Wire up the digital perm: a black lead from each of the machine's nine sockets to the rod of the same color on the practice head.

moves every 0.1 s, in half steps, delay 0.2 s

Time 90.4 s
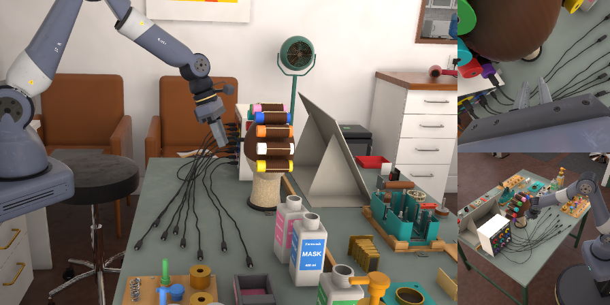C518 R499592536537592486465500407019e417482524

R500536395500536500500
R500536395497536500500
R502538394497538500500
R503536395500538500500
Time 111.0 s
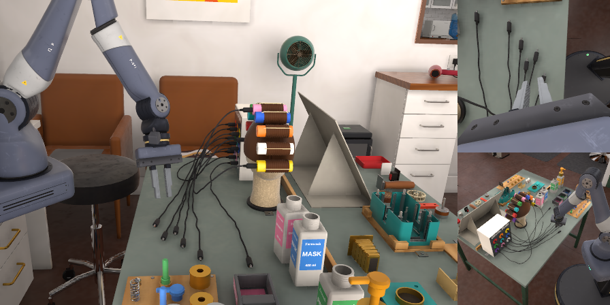C518 R460613500514592463406500466019e419482515

R489530498500536500500
R496526499500534500500
R497516500500522500500
hold
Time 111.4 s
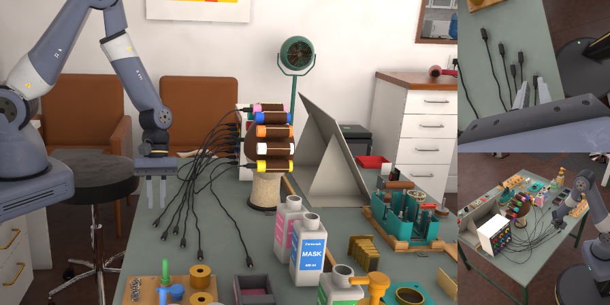C518 R457620499504592461400500491019e425487517

hold
hold
R501518499500514500500
R500538497500528500500
R500540497500526500500
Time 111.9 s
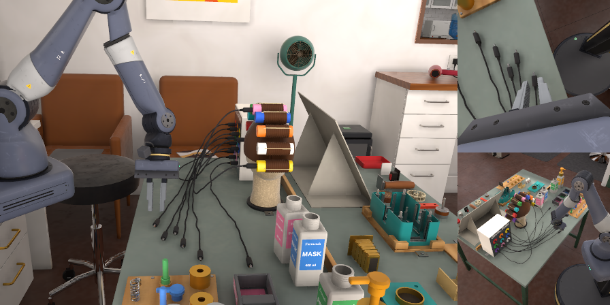C518 R457622499500592460400500499019e428489517

R499530499501514499500
R500516500
R500506500
R500502500500500500500
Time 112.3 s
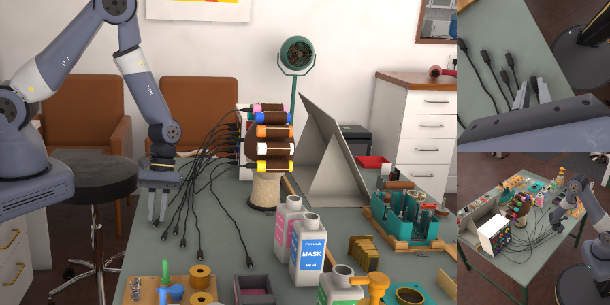C518 R457629499496592461401500512019e433495517

hold
hold
R499498501500500500481
hold
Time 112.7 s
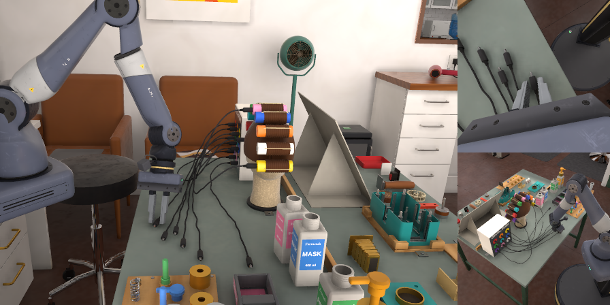C518 R457630499496592461401500512019e433495517

hold
hold
hold
hold
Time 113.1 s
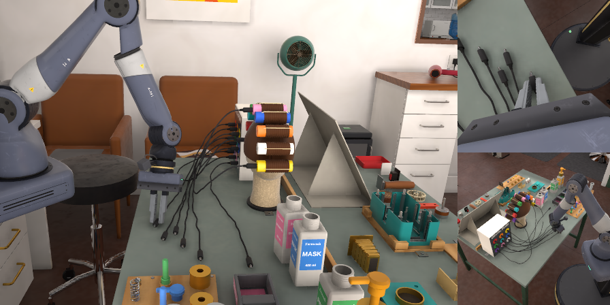C518 R457630499496592461401500512012e433495517

R500480500500486500500
R500460503500470500500
R506446514500464500500
R514440526500464500500
R522436541500464500500
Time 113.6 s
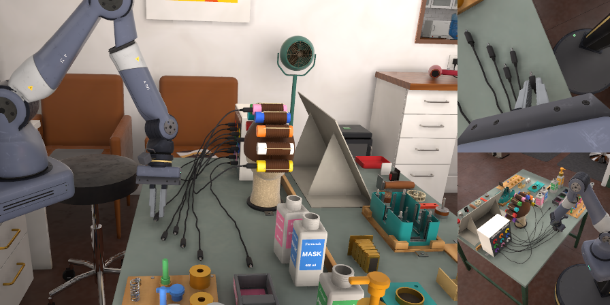C518 R458622500503592461400500494012e427489518

R527438554500464500500
R531440561500462500500
R533442559500464500500
R533442559500464500500
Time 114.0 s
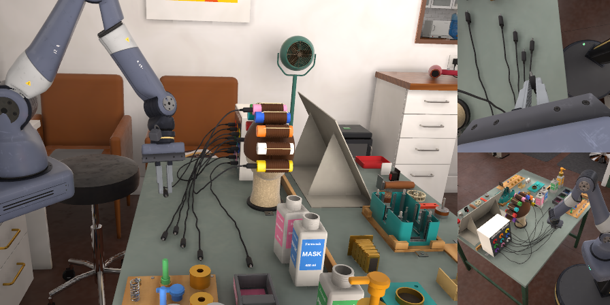C518 R463609511513592463406500467012e416481521

R531442561501464501500
R531442561501464501500
R534442561500464500500
R534442561500462500500
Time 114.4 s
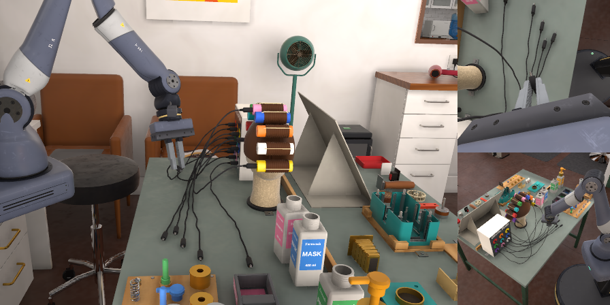C518 R470596525522592468418500443012e408476523

R534444561500462500500
R538452562501464499500
R546458566500464500500
R550470564500464500500
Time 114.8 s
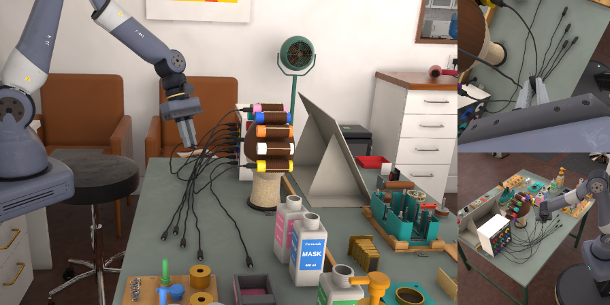C518 R478585538531592475437500422012e403474525

R554476568500462500500
R553482564501464499500
R552484558501464499500
R552490547500464500500
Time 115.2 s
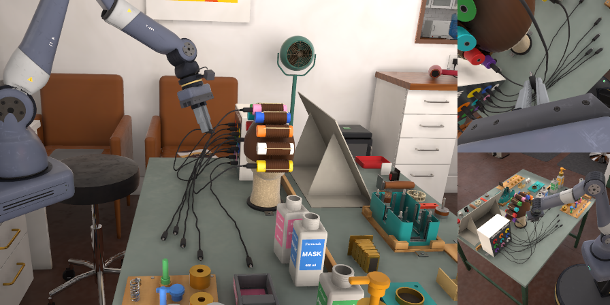C518 R489579553536592484460500408012e407477529

R550496537500464500500
R544502523501462499500
R534504510501466499500
R520502502501480499500
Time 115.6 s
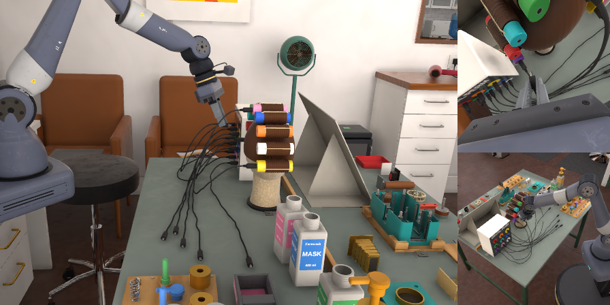C518 R500578561539592494487499401012e413481531

R506500500500492500500
hold
hold
hold
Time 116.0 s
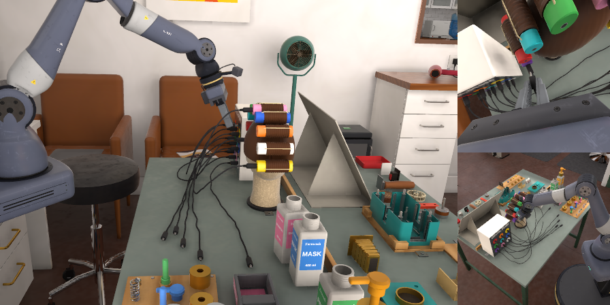C518 R503579562539592498497500400012e414482530

hold
R499500499
hold
R496500499
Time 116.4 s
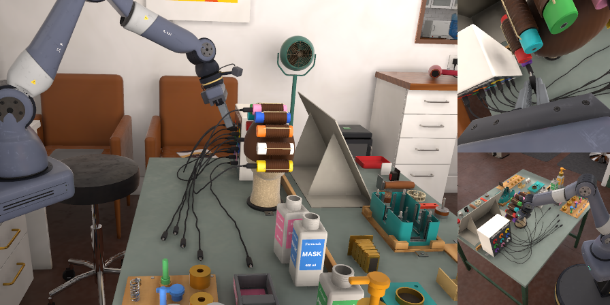C518 R503579562539592498496500400012e414482530

hold
R499498499
hold
hold
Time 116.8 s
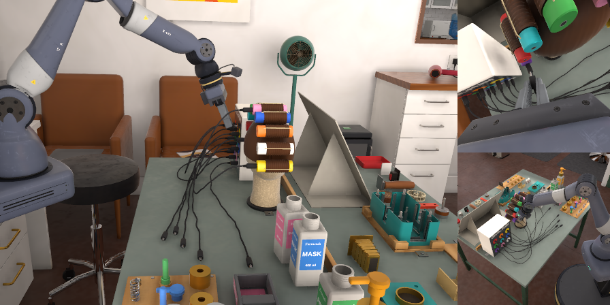C518 R502579562539592498496500400012e414482530

R515498498501484501500
R531498496501472501500
R531498496501480499500
R524498500501492499500
